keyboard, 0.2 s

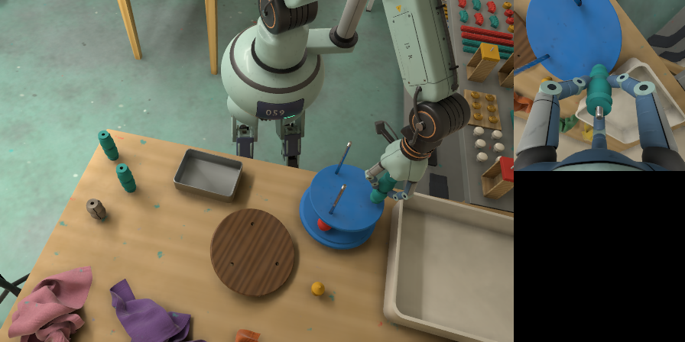R 343 748 432, -2 100 2, 100 2 -1, 26, tips 0 -21 146, 18 10 146, -18 10 146. Base. Camera 962, 5 85 52, 100 -6 0

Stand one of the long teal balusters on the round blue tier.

> f11 x15
